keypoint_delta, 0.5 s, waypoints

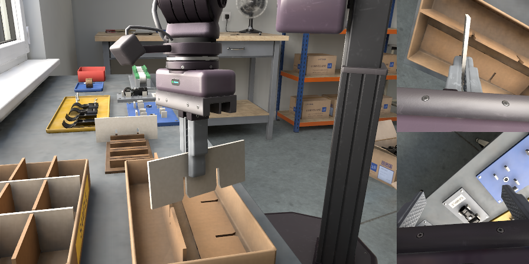R -44 66 1217, 0 100 0, -39 0 -92, 110. L -3 182 414, 2 99 -10, -55 10 83, 3. Base. Camera 298, 0 31 95, 100 -1 0

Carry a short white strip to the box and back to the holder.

R500500500500500500500500500 L499501508524499481528496498 B500500500
